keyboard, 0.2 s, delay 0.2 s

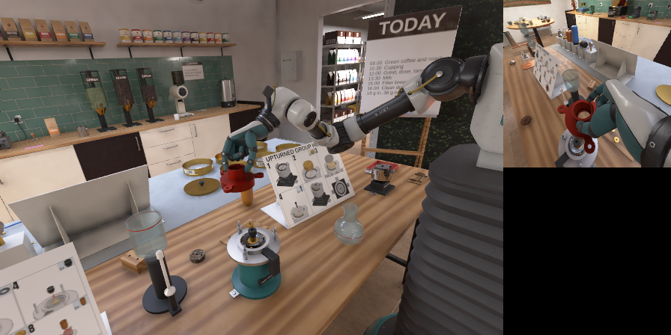R -56 229 577, -19 79 -58, -95 0 31, 26, tips 15 19 124, 15 75 125, 6 45 63, -10 43 55, -22 42 51. Base. Camera 1380, -3 37 93, 100 7 0

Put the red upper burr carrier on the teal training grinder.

> d1 r1 w2 x15 B 0 0 0.1
